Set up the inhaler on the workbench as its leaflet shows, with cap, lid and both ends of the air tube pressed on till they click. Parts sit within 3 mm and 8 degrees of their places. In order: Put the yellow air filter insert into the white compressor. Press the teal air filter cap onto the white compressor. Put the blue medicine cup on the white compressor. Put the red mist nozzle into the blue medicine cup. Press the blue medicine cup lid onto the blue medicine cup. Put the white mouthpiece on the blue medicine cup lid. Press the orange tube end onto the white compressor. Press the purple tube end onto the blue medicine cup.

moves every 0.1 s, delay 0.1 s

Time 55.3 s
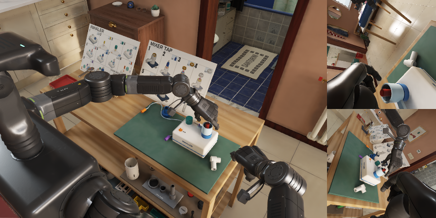C542 R562672368512593534454475585037t515511625i515582625m507543574r490540566l478539560e540631262 L545685432523592531421499561045t515493624i515410624m506456573r490458562l479461558e439638434

Li500509501r500500502
hold
Li500503500r500501501
Lr500501501
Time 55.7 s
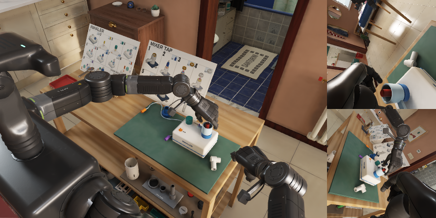C542 R562672368512593534454475585037t515511625i515582625m507543574r490540566l478539560e540631262 L545684432523592531421499561034t515487625i515419625m506456574r490458564l478461559e439638434

hold
L497493500r500501501
L493480500
L485477509500499500500
L475488524500497500500
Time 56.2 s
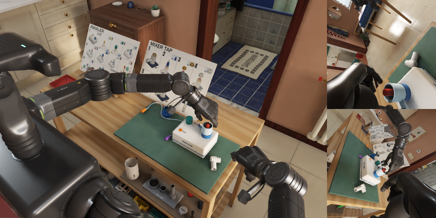C542 R562672368512593534454475585037t515511625i515582625m507543574r490540566l478539560e540631262 L545682432523592531421499561033t515486625i515420625m506456574r490460566l479461560e438636435

L468500535500495500500
L466508538500495500500
L467513537499495500500e471503518
L469517536499495500500e472504515
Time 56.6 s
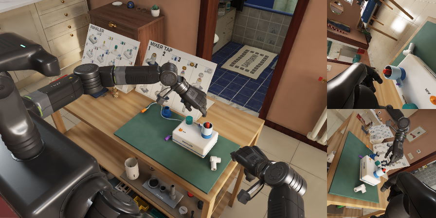C542 R562672368512593534454475585037t515511625i515582625m507543574r490540566l478539560e540631262 L532679445521592532418499557033t515486625i515420625m506456574r490460566l479461560e426636444

L469518535500495500500e473505513
L469520535500496500500
L468520536500495500500
L468520536500495500500
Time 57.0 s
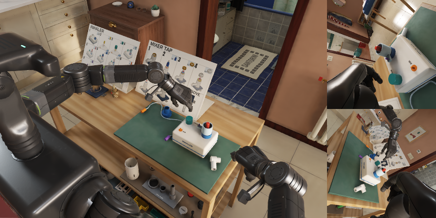C542 R562672368512593534454475585037t515511625i515582625m507543574r490540566l478539560e540631262 L520686461519592533414500551033t515486625i515420625m506456574r490460566l479461560e414639450

L469519536500495500500
L469520535499495500500
L474521530500496500500e484506503
L483520522500497500500
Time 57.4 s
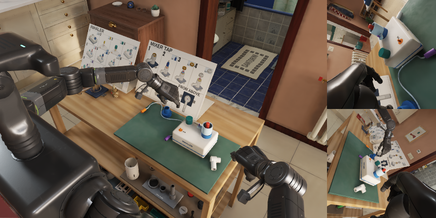C542 R562672368512593534454475585037t515511625i515582625m507543574r490540566l478539560e540631262 L506694476517593534410500544033t515486625i515420625m506456574r490460566l479461560e403645453

L490516513
hold
hold
hold
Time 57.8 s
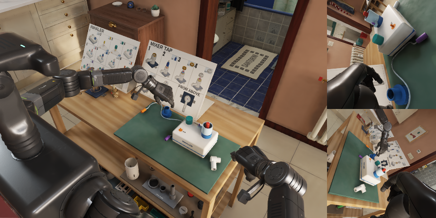C542 R562672368512593534454475585037t515511625i515582625m507543574r490540566l478539560e540631262 L502701483516593534409500542033t515486625i515420625m506456574r490460566l479461560e401647452

hold
L499509502t500498499i500503500
L500517503t500496499i500505500
L501519503t500495500i500505500
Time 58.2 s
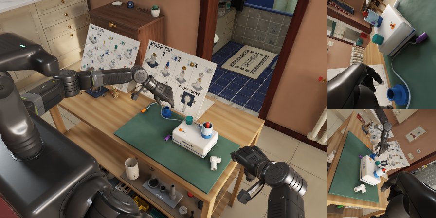C542 R562672368512593534454475585037t515511625i515582625m507543574r490540566l478539560e540631262 L502702483516593534409500542032t515486625i515421625m506456574r490460566l479461560e402648452

L501516503t500496500i500504500
L500513502t500497500i500504500
L500508501t500496500i500504500
L499505501i500504500
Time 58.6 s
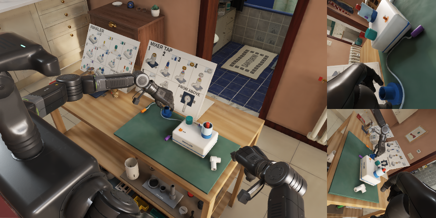C542 R562672368512593534454475585037t515511625i515582625m507543574r490540566l478539560e540631262 L502708484515593534409500542024t516481624i515427625m506456574r490460566l479461560e404652451

Lt500496500i500504500
Lt499496500i499504500
Lt499496500i499504500
Lt500496500i500505500
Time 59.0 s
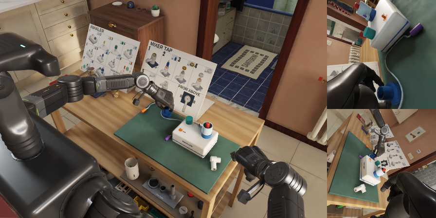C542 R562672368512593534454475585037t515511625i515582625m507543574r490540566l478539560e540631262 L503710484516593534409500542018t516477624i515431625m506456574r490460566l479461560e404652450

L499498500t500496500i501505500
L501485497t500493498i501507498
L505470492t502479494i503520493m500500498r500500498l501499498
L514462482500501500500t504467486i506532485m500500497r500500497e505474505
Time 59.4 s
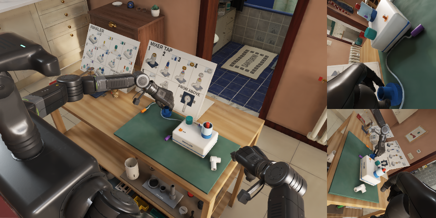C542 R562672368512593534454475585037t515511625i515582625m507543574r490540566l478539560e540631262 L503707484516593534409500542014t515474624i515434626m506456574r490460566l479461560e404651451

L521461473t504464485i506534484m500500497r500500497l501500497
L525461468500501500500i507534484m500500497r500500497l501500497
L524463468499501500500m500500497r500500497
L525462468499502500500t505465485m500500497r500500497l500500498
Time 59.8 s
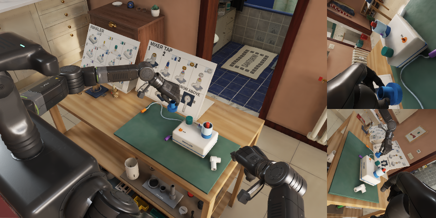C542 R562672368512593534454475585037t515511625i515582625m507543574r490540566l478539560e540631262 L511691474516593534410500543011t514472624i516436625m507456570r490460562l479461556e408642452

L525464468t506464484m500500497r500500497l500500498
L527469464500501500500
L529477462500501500500m500500497r500499498l500499498e529479488
L532486460
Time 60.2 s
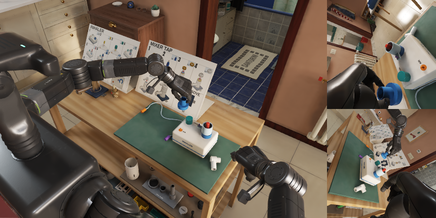C542 R562672368512593534454475585037t515511625i515582625m507543574r490540566l478539560e540631262 L523675460516593533410500545011t514472624i515436625m507456567r490460559l479461554e417634449

L533494458500501500500
L533498457499502500500m500499498r500499499l500499499
L532500458
L523507469500501499500
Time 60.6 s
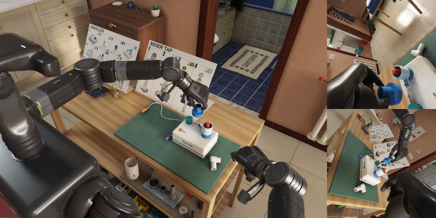C542 R562672368512593534454475585037t515511625i515582625m507543574r490540566l478539560e540631262 L537671442516593532411499546011t514472624i515436625m507456564r490459557l479459552e431630441

L514513481r499499499l500499499
L505510493
hold
hold
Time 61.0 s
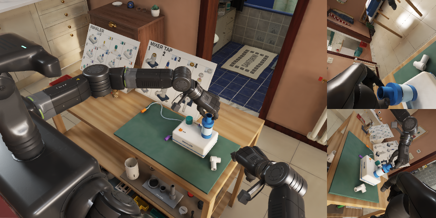C542 R562672368512593534454475585037t515511625i515582625m507543574r490540566l478539560e540631262 L545675432517593532412500547011t515472624i515436625m507455563r490458556l478458551e439632435

hold
L499502499499500499500
L499504499
L498506499499500500500e501497499
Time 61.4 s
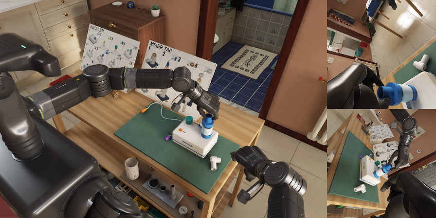C542 R562672368512593534454475585037t515511625i515582625m507543574r490540566l478539560e540631262 L545675432518593532412501547012t515472624i515436625m507455563r490458556l478458551e439632435

L498506500
L498507500
L498510499
L499509500
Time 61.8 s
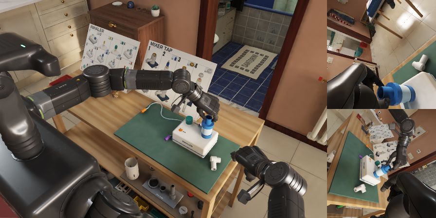C542 R562672368512593534454475585037t515511625i515582625m507543574r490540566l478539560e540631262 L545678432517593531412501547012t515472624i515436625m507455563r490458556l478458551e438633435

L499508500
L498508499
L498509499
L498511500
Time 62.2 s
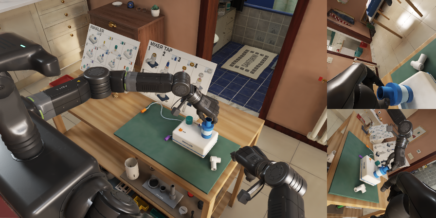C542 R562672368512593534454475585037t515511625i515582625m507543574r490540566l478539560e540631262 L545680432518593531412501547012t514472624i515436625m507455563r490458556l478458551e438634435

L498513500t507465485r500499499
L498513500
hold
Lt506465485i507535483
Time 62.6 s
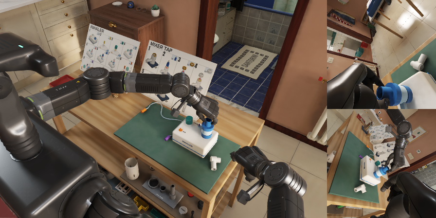C542 R562672368512593534454475585037t515511625i515582625m507543574r490540566l478539560e540631262 L545681432519593531412502547011t513472624i515436625m507455563r490457556l478458551e438635435

hold
L498511501
L498508501
L498504501
